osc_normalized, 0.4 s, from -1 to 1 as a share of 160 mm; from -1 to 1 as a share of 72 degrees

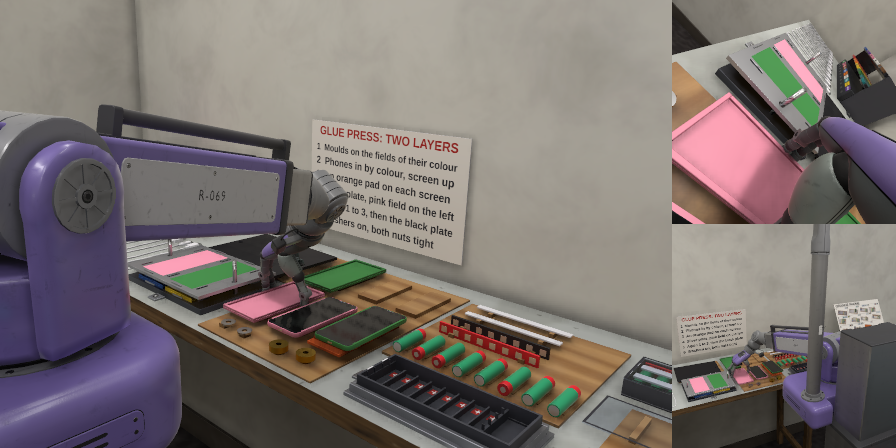R 578 242 822, 18 -1 -98, 3 100 0, 79, tips 14 -1 122, 24 92 122, 6 93 123, -9 30 73, -17 31 64. Base. Camera -128 -519 1237, 71 65 -27, 68 -73 2

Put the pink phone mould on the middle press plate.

[-0.001, -0.001, 0.082, 0.000, 0.000, 0.000, -0.37, 0.000, 0.000, 0.000, 0.000, 0.000, 0.000, 0.000, 0.000, 0.000, 0.001, -0.008, -0.026, 0.000, -0.005, -0.024, 0.000, 0.000, 0.000]
